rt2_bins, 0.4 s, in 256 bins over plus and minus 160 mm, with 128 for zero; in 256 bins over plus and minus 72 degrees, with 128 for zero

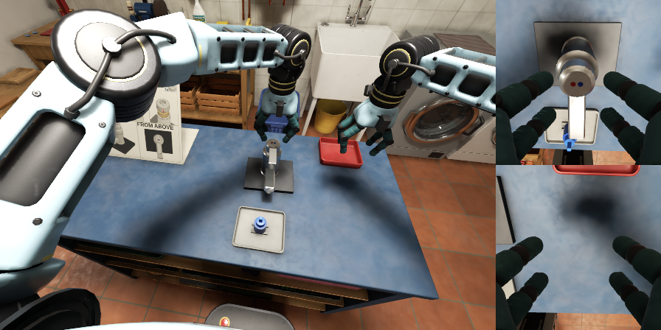R 550 -214 1045, 0 0 -100, 4 -100 0, 58, tips 19 -37 131, 19 37 131, -19 37 131, -19 -37 131. L 560 3 1048, 0 0 -100, 4 -100 0, 41, tips 19 29 131, 19 -29 131, -19 -29 131, -19 29 131. Base. Head 9 51. Camera 130 11 1432, 62 10 -78, 16 -99 0

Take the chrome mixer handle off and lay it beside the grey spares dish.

0 128 128 128 128 128 128 122 128 128 128 128 128 128 128 128 128 128 128 128 128 129 102 128 128 128 200 128 118 128 128 138 128 128 138 128 128 118 128 128 128 128 128 128
